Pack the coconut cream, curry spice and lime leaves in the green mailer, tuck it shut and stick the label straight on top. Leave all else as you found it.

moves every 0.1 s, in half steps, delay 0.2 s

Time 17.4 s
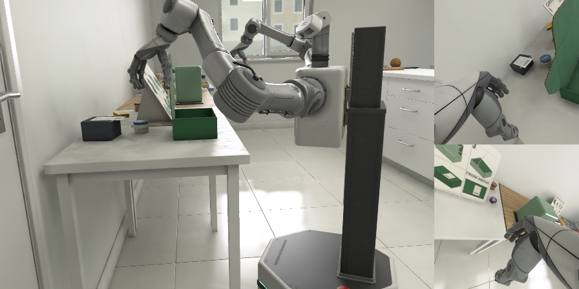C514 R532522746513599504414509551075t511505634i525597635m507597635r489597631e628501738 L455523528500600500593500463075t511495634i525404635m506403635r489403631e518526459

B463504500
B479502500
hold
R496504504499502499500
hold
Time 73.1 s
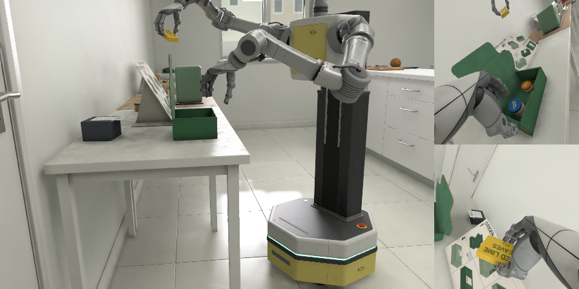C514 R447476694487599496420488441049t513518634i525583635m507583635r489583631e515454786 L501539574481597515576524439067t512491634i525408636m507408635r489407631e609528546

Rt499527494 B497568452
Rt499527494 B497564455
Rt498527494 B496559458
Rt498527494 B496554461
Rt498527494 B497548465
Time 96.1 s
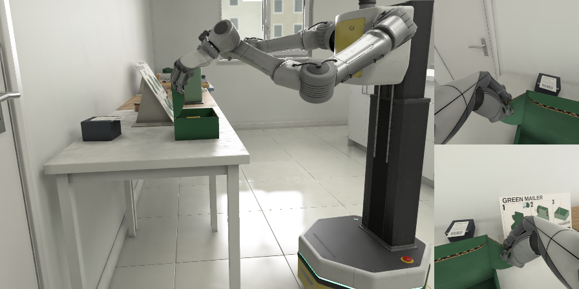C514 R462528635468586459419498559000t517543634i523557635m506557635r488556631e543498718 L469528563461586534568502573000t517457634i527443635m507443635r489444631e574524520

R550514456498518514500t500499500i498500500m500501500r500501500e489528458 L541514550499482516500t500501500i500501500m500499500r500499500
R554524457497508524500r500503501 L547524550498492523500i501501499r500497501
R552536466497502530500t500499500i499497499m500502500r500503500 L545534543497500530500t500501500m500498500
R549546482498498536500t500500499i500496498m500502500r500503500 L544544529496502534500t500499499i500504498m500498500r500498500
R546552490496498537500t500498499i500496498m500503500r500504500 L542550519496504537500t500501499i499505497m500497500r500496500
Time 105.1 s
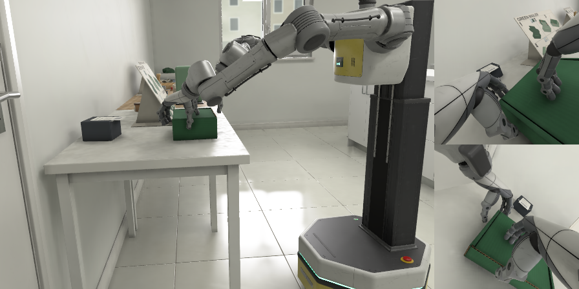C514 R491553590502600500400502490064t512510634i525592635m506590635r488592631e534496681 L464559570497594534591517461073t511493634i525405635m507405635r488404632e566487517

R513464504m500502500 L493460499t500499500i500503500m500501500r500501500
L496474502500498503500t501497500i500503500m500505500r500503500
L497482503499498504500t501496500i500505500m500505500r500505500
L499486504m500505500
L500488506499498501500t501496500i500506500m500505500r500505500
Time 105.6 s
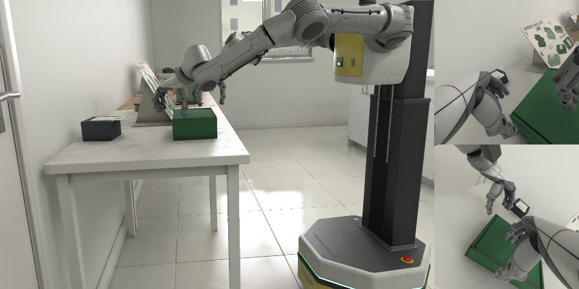C514 R494546590502600500400502490065t512510634i525592635m507592636r488592631e534492682 L461548569494594533591519463064t512490634i525410635m507409635r488408632e565479518

L499490507497498503500t501496500m500505500r500505500
L499490507499498504500t501496500i500505500m500505500r500505500
L498490509t501496500m500504500r500505500
L498492509499498501500t501496500i500505500m500505500r500505500
L498492509497498503500t501496500m500504500r500504500
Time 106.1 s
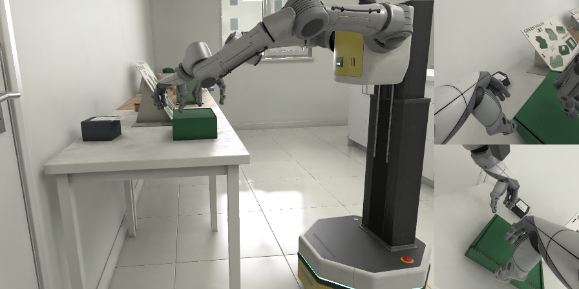C514 R494545590502600500400502490065t512510634i525592635m507592636r488592631e534491682 L460545570492594533591520464051t513484634i525417635m507416635r488416632e565477519

L498492509499498504500t501496500i500504500m500505500r500505500
L498494509499498504500t501496500i500503500m500504500
L497494506497498503500t501496500i500504500m500505500r500505500
L497492506497498503500t501496500i500504500r500504500
L496492507499498504500t501496500i500504500m500505500r500505500
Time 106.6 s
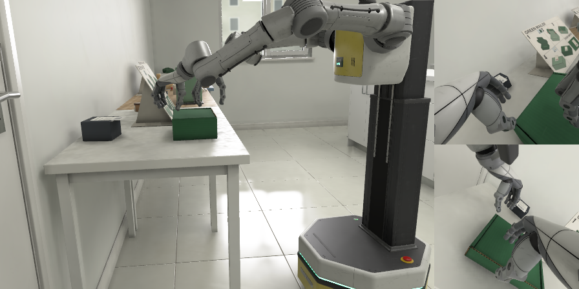C514 R494546590502600500400502490065t512510634i525592635m507592636r488592631e534492682 L458544572489594531591522465040t514478634i525422635m507423635r488422632e565476519

L498492509497496506500t501496500i500504500
L496488507497496506500t501496500i500504500m500505500r500504500
L495482509496496507500t501496500i500504500m500503500r500503500
L495484509497496506500t501496500
L499490504t500499500i500499500
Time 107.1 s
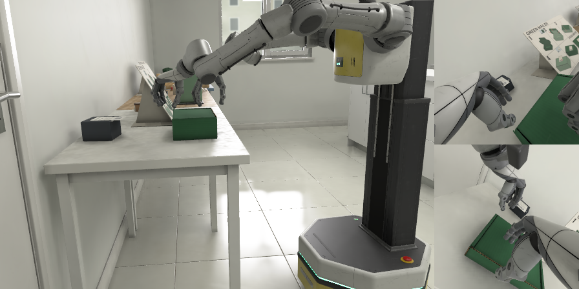C514 R494546590502600500400502490065t512510634i525592635m507592636r488592631e534492682 L456542573484594529591525467027t515472634i525429635m507429635r488428632e565475520

Lt500494498i500503499m500502499
Lt500499500i500500501m500501500
Lt500497500i500501500m500501500
Lt500494499i499503499m500502499
Lt500501501i500499500m500499500
R503496505 Li500499501
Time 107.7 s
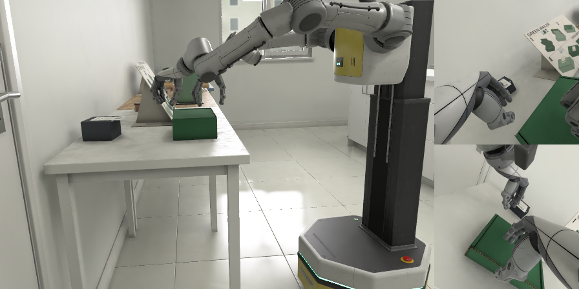C514 R494546590502600500400502490065t512510634i525592635m507592636r488592631e534492682 L455541573482594528591527468020t516467634i525431635m506432635r488430632e565473520

Lt499504501
hold
hold
B501498501
B506491505
B514480511
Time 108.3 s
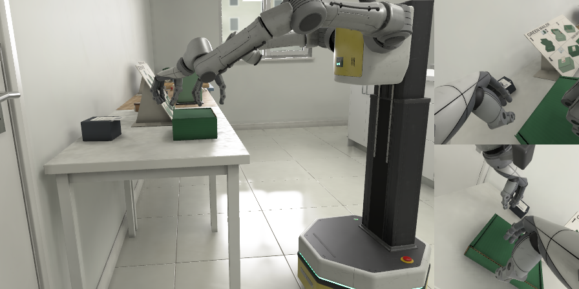C514 R494545591502600500400502490065t512510634i525592635m507592636r488592631e534491682 L455541573482594528591527468022t515468634i525431636m507431635r488430632e565473520

B522470517
B528461522
B533454525
B536450528
B537449529
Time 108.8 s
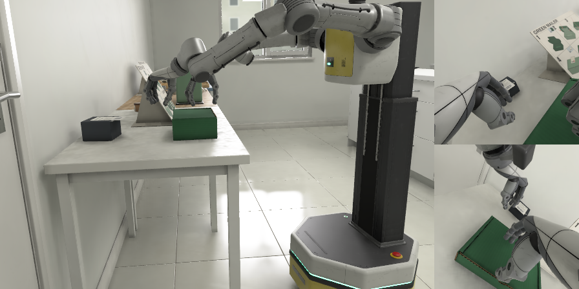C514 R483546594502600500401502485065t512510634i525592635m507592636r488592631e516492688 L446541574481594527593527473022t515468634i525431636m507431635r488430632e556474529

B537449529
B534453527
B530459523
L504496501 B524467518
B517476513
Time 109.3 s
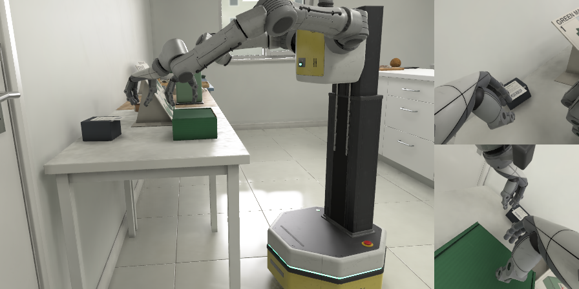C514 R466545597502600500403502476065t512510634i525592635m507592636r488592631e492491693 L430541574478594525595527482022t515468634i525431636m507431635r488430632e547473538

B508487507
hold
hold
hold
hold
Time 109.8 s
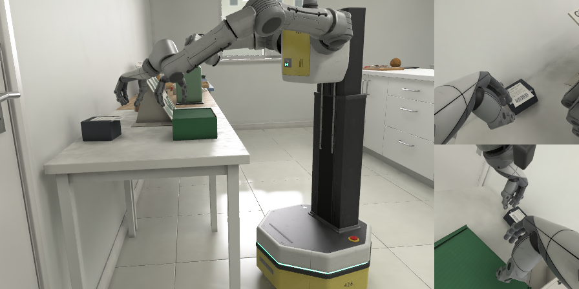C514 R458545599502600500404502472065t512510634i525592635m507592636r488592631e480491696 L423541575477594524595527486022t515468634i525431636m507431635r488430632e541473543

hold
hold
hold
hold
hold
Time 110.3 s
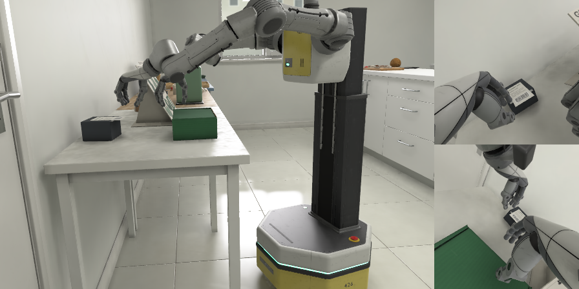C514 R458545598502600501404502472065t512510634i525592635m507592636r488592631e480491696 L423541574477594524595527486022t515468634i525431636m507431635r488430632e541473543

hold
R502494518500494500500t500502500i500498500m500498500r500498500
R505490534500488500500t500504500i500497500r500495500 L502498504t500501500i500498500m500498500r500499500
R504488541499486501500t501514499i499492500m500496499 L499504510496496504500t500502500i500497500m500497500r500498500
R505488539500486500500t500502500i500498500m500497500r500498500 L494510519493494507500t500501500i500499500m500499500r500499500
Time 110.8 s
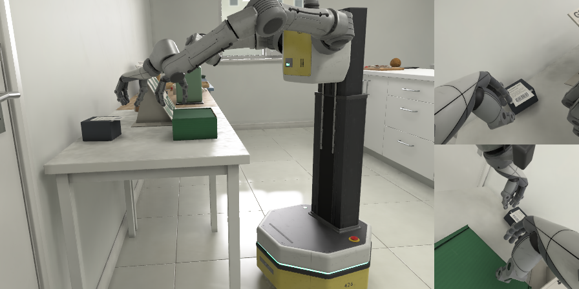C514 R458545599502600501405502470065t512510634i525591635m507592636r488592631e480491697 L423541574477594524595527486022t515468634i525431636m507431635r488430632e541473543

R505488539500486500500t500502500i500496500m500495500r500497500 L493516523493492510500t499504500i500496500m500497500r500496500
R505488539499486499500t500501500i500496500m500495500r500495500 L493516523492492512500t500502500i500499500m500499500r500498500
R505488539499486499500i500495500m500495500 L493518523492492512500t499505500i500496500m500496500r500495500
R505488539500488500500t500504500i500498500m500499500r500494500 L491516525493492510500t500501500i500499500m500499500r500499500
R504488538500486500500t501513498i500493499m500496499 L491518525492492509500t499504500i500496500m500496500r500497500
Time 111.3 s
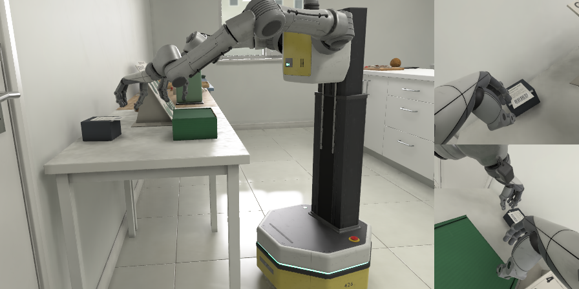C514 R459542609501600500409501458052t513517634i525585635m507585635r488586631e479490710 L421544578470594518594532490029t515472634i525427636m507427635r488426632e540475544

R504488538500486500500t500501500i500497500m500497500r500498500e502486545 L491516525491492510500t500501500i500499500m500499500r500499500
R504488538500486500500t500502500i500495500m500495500r500496500 L490516523492494512500t499504500i500496500m500496500r500496500
R506488538500486500500t500500501i500496500m500496500r500495500 L491516525493494510500t500501500i500499500m500499500r500499500
R506490538501486499500m500495500r500495500 L489516525492492512500t499504500i500496500m500496500r500496500
R505488537501486499500t500503500i500496500m500495500r500495500 L489514525491492513500t499505500i500495500m500495500r500495500
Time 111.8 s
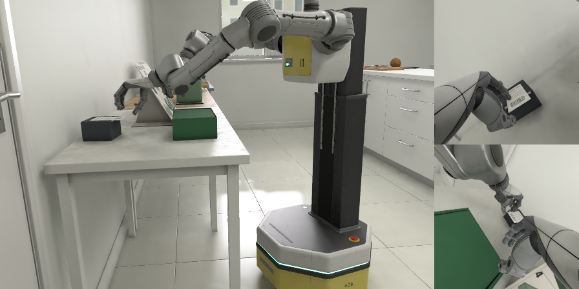C514 R460539620500600500416500446038t514524634i525577635m507579635r488578631e479486726 L417549584459591508591541494037t514476634i525423636m507423635r488422632e536480549

R504488538500486500500t501504500i500496500m500496500r500495500 L494510516m500495500
R504488541500486500500i500496500m500495500r500496500 L500502506497498503500
R507486546500484500500t501503500i500497500m500496500
R507484549500482500500t500501500i500500501m499500500r500499500 L503496500
R505488534500488500500t500508498i500496499m500499499
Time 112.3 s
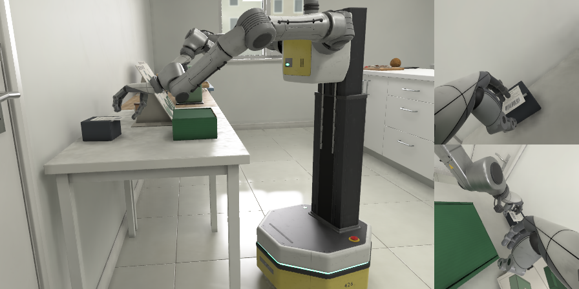C514 R460537630501600500423501436027t515529634i525571635m507573635r489571631e481484736 L415552588453588502588547495047t513481634i525417636m507417635r488417632e534483552

Rt500500501i500499500m500499500
Rt499500500i500499499m501500500
Rt500504499i500497499m500499500
Rt500501500i500501500m500500501
Rt500503499i500500501m500499500
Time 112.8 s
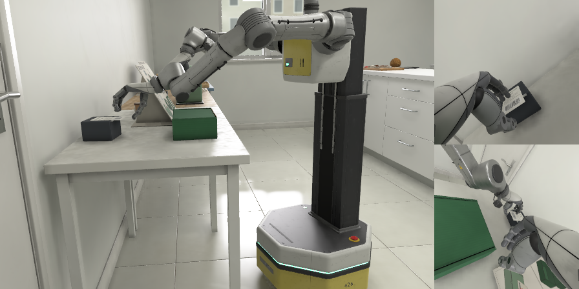C514 R461535636500600500429501430022t515531634i525569635m507570635r489570631e484482744 L415552588453588502588547495048t513481634i525417636m507417635r488417632e534483552

Rt500506499i500498500m500498500
R504498498t500498501i500501501m500499500 L504496498
hold
hold
Ri500501500
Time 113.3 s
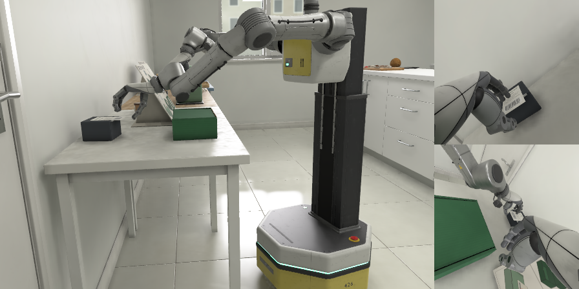C514 R461535636501600500429501430017t516535634i525568635m507569635r489570631e484482744 L415552587453588502588547495048t513481634i525417636m507417635r488417632e534483552

hold
L489506503
L462520506
L447524509
L448514507
L465500503t500498500i500501500r500503500
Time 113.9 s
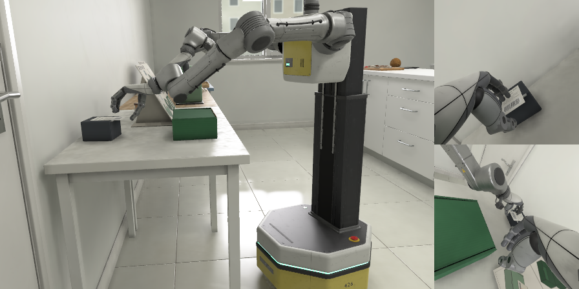C514 R461535636500600500428501430021t515532634i525570636m507569635r489570631e484482744 L411554588453588502588547495048t513481634i525417636m507417635r488417632e532487555

L490494499t501493499i500504499m500501500
L507492498t500497500i500503500r500502500
L510492498t500497500i500504500m500505500r500503500
L508494500t500497500i500505500r500506500
L508494500m500505500
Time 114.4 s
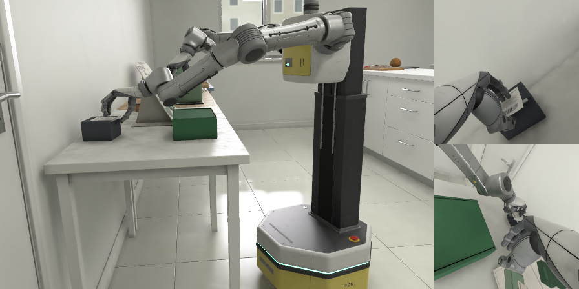C514 R461535636501600500429501430021t515532634i525570636m507569635r489570631e484482744 L404556589453588502588547495042t514477634i525420635m507418635r488419632e529494562

L507494498t501496500i500506500m500505500r500506500
L507494498m500505500
L510494498t500497500i500505500m500505500r500505500
L510494498t501497500m500505500
L507494498t501496500i500505500m500505500r500505500
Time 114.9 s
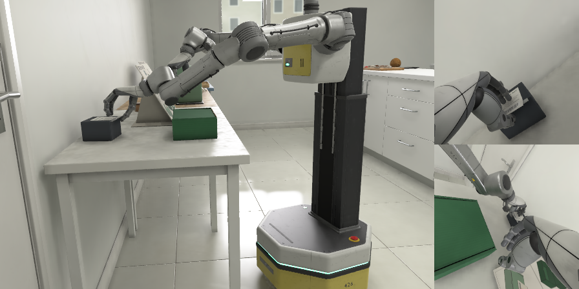C514 R461535636501600500429501430021t515532634i525570636m507569635r489570631e484482744 L405555589453588502588547495030t515473634i525427636m507426635r488427632e530492561

L508494500m500505500
L508494500t501496500i500505500m500505500r500505500e496496504
L510494498t501496500i500504500m500505500
L508494497i500506500m500505500r500505500
L507494498t501496500i500504500m500504500
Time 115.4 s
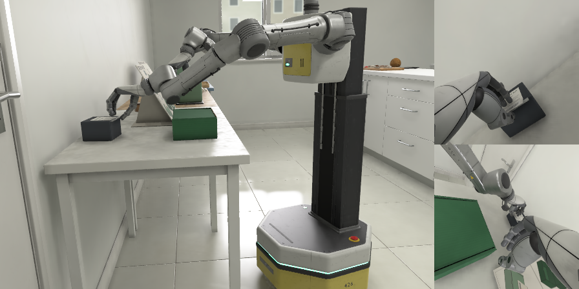C514 R461535636501600500429501430021t515532634i525570636m507569635r489570631e484482744 L406554588453588502588547496019t515468634i525434636m507433635r488433632e530490559

L506494500
L506496500t501496501
Lt501496500
Lt500497499i500503499m500502500
Lt500498500i500502500m500501500r500502500
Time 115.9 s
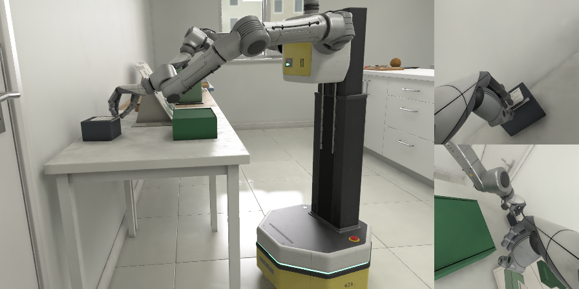C514 R461535636501600500429501430021t515532634i525570636m507569635r489570631e484482744 L407553588453588502588547495008t516463634i525439636m507439635r488438632e531488558

Lt501496500i500505500m500504500r500506500
Lt500497501i500499500m500505500
Lt500499500i500502500m500501500r500505499
Lt501493498i499505498m500501499r500504499
Lt501486495i499509497m500503498
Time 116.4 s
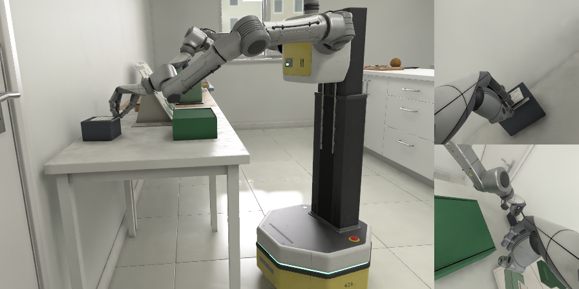C514 R461535636501600500429501430021t515532634i525570636m507569635r489570631e484482744 L407553588453588502588547495002t517460635i525441636m507442636r488443632e531488558

L503498500t502482493i498510496m500504497
Lt501484493i498509496r500503499
Lt501484494i498511496m499506497
Lt501485495i498511496m499506498r501504498
Lt501485495
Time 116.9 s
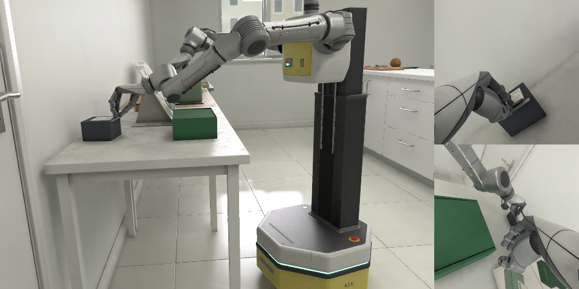C514 R461535636501600500429501430021t515532634i525570636m507569635r489570631e484482744 L407553588453588502588547495000t517456634i525442635m507442635r488444632e531488558

Lt501485494
Lt501485494m500505498
R504500496500496500500t500502500i500498500r500497500 L508486500t501485494r500503499
R509504487500490500500t501506498i500496499m500498499 L516458501t501485494
R513506479500486500500t500502500i500498500m500499500r500499500 L525432499502500507500t501485495
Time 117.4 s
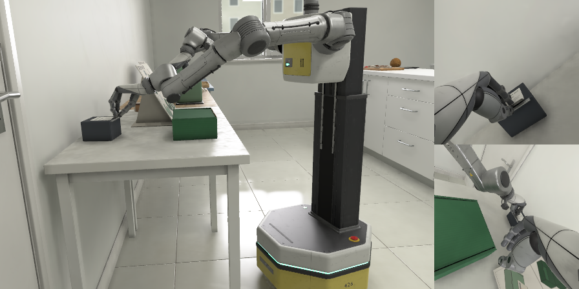C514 R461535636501600500429501430021t515532634i525570636m507569635r489570631e484482744 L407553588453588502588547495000t517456634i525443636m506442635r489445631e531488558

R516508476499484501500t500502500i500497500m500496500r500497500 L531418495502500518500t500487495
R514508475499484501500t500505499i500497499m500499500r500495500e495504482 L532422494502500528500t500487495e533494449
R513510477500486500500t500499500i500499500r500499500 L535424494502500534500t500487495m499505497e535508446
R512508478500486500500t500502500i500497500m500497500r500498500 L549426487502498531500t500487495e542504444
R513510479500484500500t500501501i500497501m500496501r500496500 L571432472501496520500t500487495e555476436
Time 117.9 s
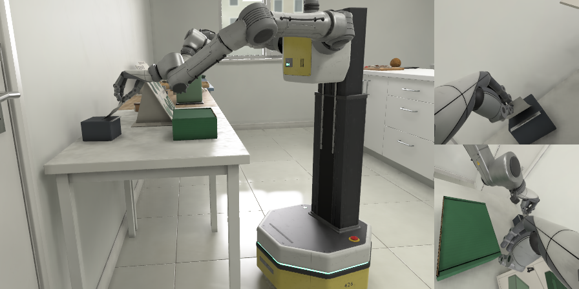C514 R464537631500600500437500422013t516536634i525565635m507566635r489566631e483483741 L412537587443582502582557496000t518455633i525444635m507442635r489447630e536479549

R514508478500484500500i500495500m500496500 L587434463499496513500t500487495e559460437
R514506475499484501500t501504500i500495500m500495500r500495500 L593436459499496507500t500487495e566452438
R513508479499486501500t501504500i500494500m500494500r500495500 L596444462499496507500t500487495e569456444
Rt501504500i500495500r500495500 L599452468498494509500t499487495e571466448
Rt501504501m500495500 L605466481498492511500t499487495e568478454
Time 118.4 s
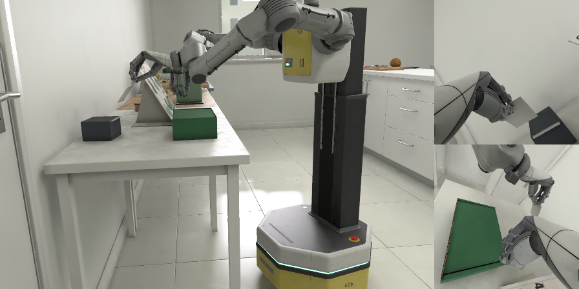C514 R466540625500600500449500414005t517539634i525560636m507562635r489560631e482484737 L430519580429571500571571498000t518455633i525444635m506443635r489448630e551471532

Rt501504500 L611482502498492514500t499487495e555496463
Rt500505498i499496499m500497499 L608502527498494514500t499487495e533516476
Rt501512495i498492497m500496498 L599520548499494516500t499487495e505532488
Rt501515494i498490496m500495497 L589538566499494516500t499487495e478552504
Rt501508498i499495498m500498499 L579546576499496516500t499487495e460568518
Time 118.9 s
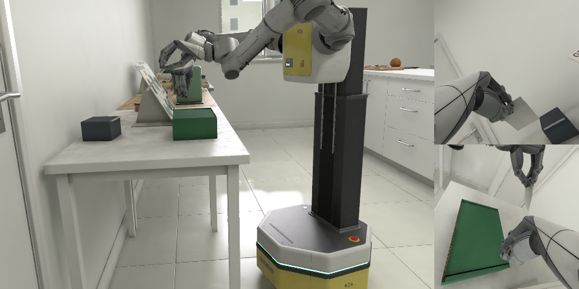C514 R467540624500600500452500412000t517544635i525556636m507555636r489555631e481485736 L457512578422562494562578501000t518455633i525444635m506443635r489448630e567466521

Rt500503499i499497499m499500500 L570554581499496516500t499487495e446584530
Rt500502499i499498499 L561560584501496517500t499487495e435594546
Rm500499500 L550562579501498517500t498487495
L533560568501498517500t498488495
L519546544501498514500t498488495
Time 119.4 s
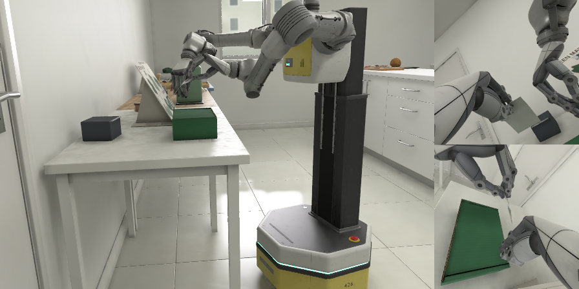C514 R467541624500600500452500412000t518545634i525555636m506554635r489555631e481485736 L477523597414550491550586504000t518455633i525444635m506443635r489448630e557484526

L508522521t498488495m500505498
Lt498487495
Lt498487495
Lt498487495
Lt498487496
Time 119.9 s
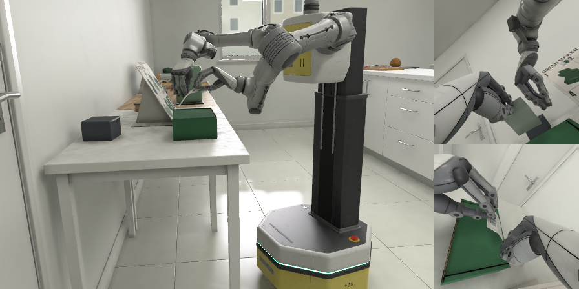C514 R467541624500600500452500412000t518544634i525555636m507554635r489555631e481485736 L481532606410542490542591505000t518455633i525444635m506443635r489448630e550499534

Lt498487496
L500500500t497487495
Lt497487495
Lt497487495
R500500500 Lt497488495
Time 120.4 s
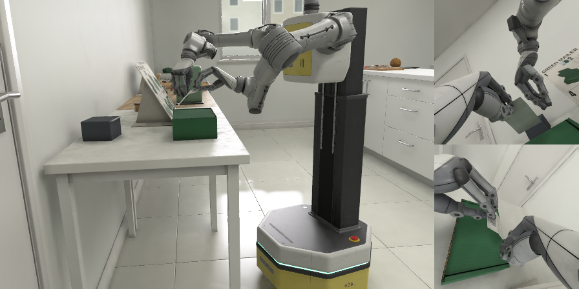C514 R467541624500600500452500412000t518544634i525555636m507554635r489555631e481485736 L481532606410542490542591505000t518455634i525444635m506443635r489448630e550499534

Lt497488495
R501500499 L503502500t497488495
R505500488 L504522501t497487495e495510509
R506504478 L506542503t497487495
R506506476 L513544504t497487495
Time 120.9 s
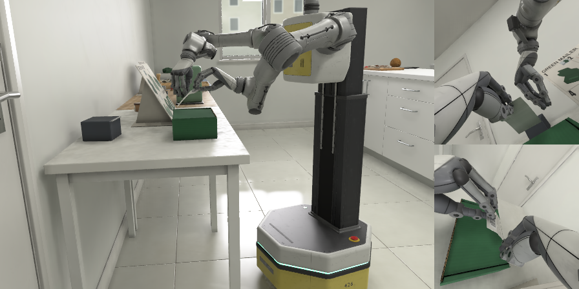C514 R467541623500600500452500412000t518544634i525555636m507554635r489555631e481485735 L481534606410542490542591505000t518455633i525444635m506443635r489448630e550500535

R504508474 L519538503t497487495e513544501
R506506476500500500500 L521534503t497488495e522550496
R506504476 L520534502t496488495
R506504476 L520534502t496488495
R504506477 L516532503t496487495
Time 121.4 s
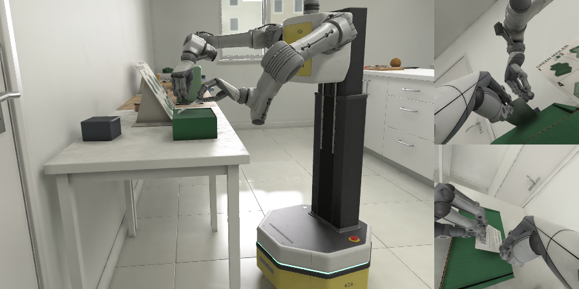C514 R468543617500600500452500412000t518544634i525555636m507554635r489555631e480487729 L485544607410542490542591505000t518456633i525444635m506443635r489448630e552509535

R504504487 L509520502t496487495
Lt496487495
R501498501 L504498501t496487495
Lt496487495
R503500497 Lt496488495
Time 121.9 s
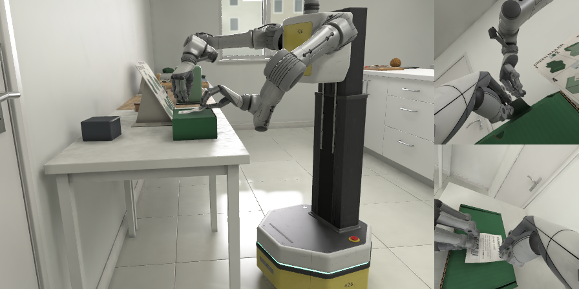C514 R468544613500600500452500412000t518544634i525555636m507554635r489555631e479489725 L487550607410542490542591505000t518456633i525444635m506443635r489448630e554515536

R512510481 Lt496488495
R519520466 Lt496488495
R518528468 Lt496487495
R512530481 Lt495487495
R507526493 Lt495487495
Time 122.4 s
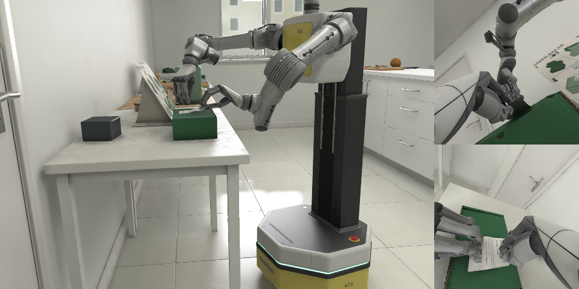C514 R470547608500600500452500412000t518544634i525555636m507554635r489555631e479491721 L487550607410542490542591505000t518456633i525445635m506443635r489448630e554515536

R504520498 Lt495488495
R501520501 L501498501t495488495
R501518501 Lt495488495
R503516503t501508497i499495498m500498499 Lt495487496
Rt502519493i498489495m499495497 Lt495487496
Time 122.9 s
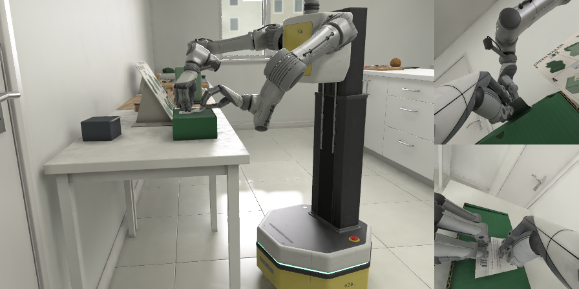C514 R471553607500600500452500412000t518544634i525555635m507554635r489555631e479496718 L487550607410542490542591505000t517457633i525445635m506443635r489448630e554515536

Rt503528487i496483492m499492496 Lt495486496
Rt503527487 Lt495487495
Rt503526488i495484493 Lt496490496i498506497m500503498
Rt503525488i494485493m500495497 L500496500t499497499i499502499m500501499
Rt503525488 L497496500t500501500i501500500m500499500
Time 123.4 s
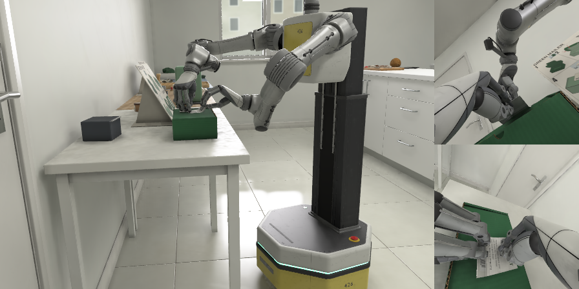C514 R471553606500600499452499412000t518549633i527554635m506551634r489555631e480497718 L487550607410542490542591505000t517456634i525444635m506443635r489448630e554515536

Rt502524488i495485493 L496498502i501499500r500499500
Rt502524488 L496498502t500501500i500499500m500499500r500498500
Rt503524488i496484493 L496498502i499499500m500499500
Rt504521490i498485494m499496498 L494498500t500502500i499497500m500497500r500497500
Rt503513494i499491496m499499499 L494500500t499506499i500491500m500494500r500493500
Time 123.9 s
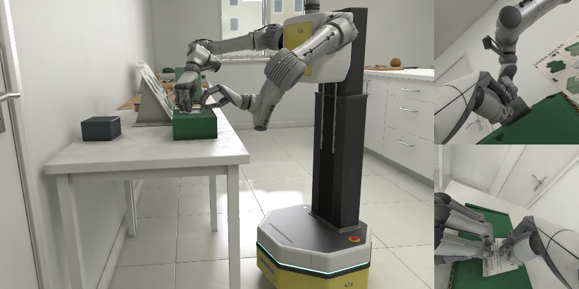C514 R472553606500600499452499412000t518548633i524555635m507551634r489555631e480497718 L486549607410542490542591505001t517459634i525442635m506442635r489446631e554515536

Rt501503498i499497499m500502501 L496500502t500503500i500496500m500498500
Rt500498499i499501500m500503501 Lt499506500i500495500m500497500r500492500
Lt498509501i500497500m500496500r500493501
Rt500500499i500501500 L499500501t498509501
Lt498509501
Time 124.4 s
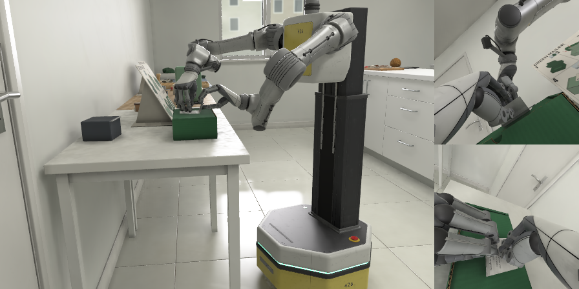C514 R471553606500600499452499412000t518544633i525554635m506553634r489555631e480497718 L485549607410542490542591505011t516463633i525435635m506436635r489435631e554515536

Lt498509501
hold
Lt499507502
hold
Lt499506502
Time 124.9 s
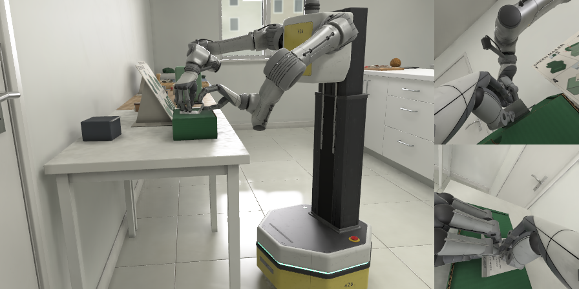C514 R471553606500600499452499412000t518544633i525554635m506554635r489555631e480497718 L485549608410542490542591505018t516467633i525433635m506434635r489433631e554515536

Rm501500500
hold
hold
Lt499505502
hold
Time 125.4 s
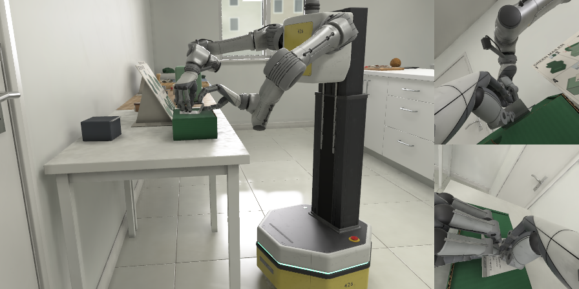C514 R471553606500600499452499412000t518544633i525554635m507554634r489555631e480497718 L485549608410542490542591505019t516468634i525433635m506434635r489433631e554515536

hold
Lt499505501
hold
hold
L503500500e496496502
L508500500t499504500
